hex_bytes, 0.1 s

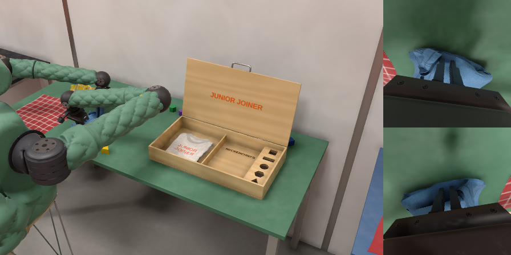R -573 1150 1690, 8 97 23, -87 -4 49, 13. L -505 1147 1804, -16 97 -19, 87 4 -49, 13. Base. Camera 1172, 0 56 83, 100 0 0

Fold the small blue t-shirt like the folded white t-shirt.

7FC81A804800800800E158027E5803800800800E1A800800800
